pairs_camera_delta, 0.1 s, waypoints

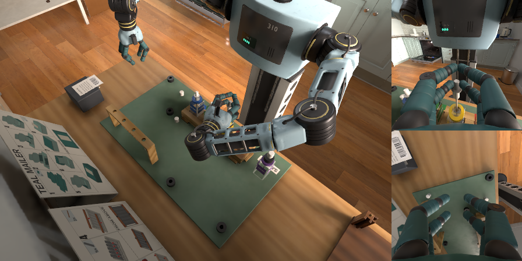R -238 -290 964, 0 57 82, 87 -41 28, 24, tips 18 -20 131, 19 20 131, -19 20 131, -19 -20 131. L 117 -102 817, 49 -66 57, 87 42 -27, 0, tips 18 8 131, 19 -5 131, -19 -13 131, -19 12 131. Base. Camera 1659, 1 -56 -83

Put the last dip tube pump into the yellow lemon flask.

R: position x=+0 y=+0 z=+0 rotation rx=+0.2 ry=+0.2 rz=+0.0 grip=+1 index index_x=+0 index_y=+0 index_z=+0 middle middle_x=+0 middle_y=-1 middle_z=+0 ring ring_x=+0 ring_y=+0 ring_z=+0 | L: position x=+0 y=+20 z=+29 rotation rx=-0.8 ry=+0.4 rz=+0.0 thumb thumb_x=+0 thumb_y=-3 thumb_z=-1 index index_x=+0 index_y=+4 index_z=-1 middle middle_x=+0 middle_y=+4 middle_z=-2 ring ring_x=+0 ring_y=-5 ring_z=-2 | base forward=+0 left=+0 turn_left=+0.0
